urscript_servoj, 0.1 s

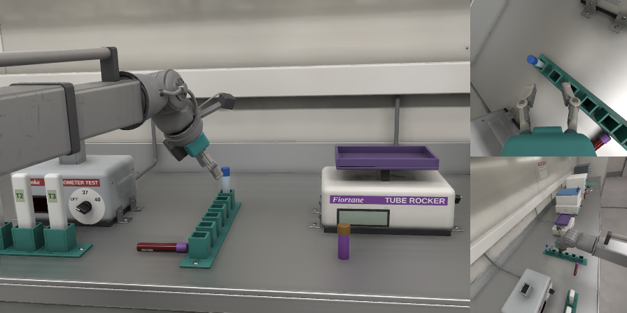R joints -34 147 136 -11 -52 -135, 800 468 1008, 59 22 -77, -3 -96 -29, 40. Torso joints 659. Camera 311 -313 1237, 56 80 -22, 81 -58 -4
servoj([-0.5894, 0.147, 0.136, -0.1856, -0.9052, -2.3633])
rq_move(110)
set_torso([0.659])

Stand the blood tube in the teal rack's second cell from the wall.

servoj([-0.5623, 0.146, 0.136, -0.0295, -1.1034, -2.2548])
set_torso([0.660])
